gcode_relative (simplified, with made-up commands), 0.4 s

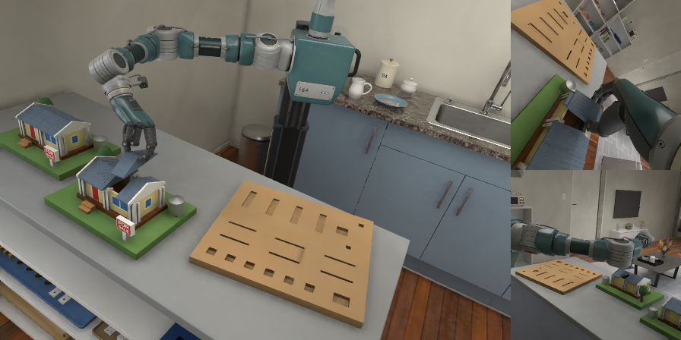R 515 -487 1041, 30 -4 -95, 50 86 12, 40, tips 15 19 124, 24 73 125, 7 74 125, -10 41 60, -22 41 54. Base. Camera 1323 -265 1538, -85 9 -53, 1 99 15

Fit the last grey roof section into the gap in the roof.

G91 G1 X0.2 Y-7.3 Z-12.9 A0.5 B0.1 C-0.1 S24.5
